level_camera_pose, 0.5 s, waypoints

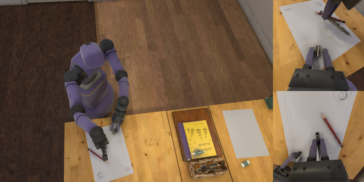R -107 1095 180, 13 97 -23, -88 0 -48, 10. L -53 1121 288, -26 55 -80, -95 0 31, 26. Camera 1140, 6 90 44, 100 -7 0
R473774295513597477412500452010 L487780322474555420405500531026

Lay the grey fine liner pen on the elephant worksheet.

R473779296513597478412501452000 L489770335474555420405500531068
